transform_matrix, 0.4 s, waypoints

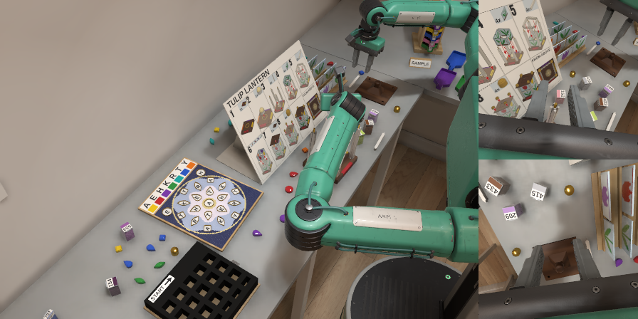R 408 -509 181, -1 1 -100, 91 -42 -1, 40. L 476 -237 246, 22 -83 -51, -97 -25 -1, 27. Base. Camera 443 931 1176, 19 -66 -73, -96 -27 -1
right matrix: 0.423 0.906 -0.007 0.408 0.906 -0.423 0.007 -0.509 0.003 -0.009 -1.000 0.181; gripper: 0.040
left matrix: 0.119 -0.968 0.223 0.476 -0.492 -0.252 -0.833 -0.237 0.862 -0.010 -0.506 0.246; gripper: 0.027
base: 0.000 0.000 0.000

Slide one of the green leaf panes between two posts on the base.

right matrix: 0.423 0.906 -0.006 0.408 0.906 -0.423 0.006 -0.509 0.003 -0.008 -1.000 0.182
left matrix: 0.119 -0.968 0.222 0.476 -0.492 -0.252 -0.834 -0.236 0.863 -0.010 -0.506 0.246
base: -0.008 -0.097 0.144
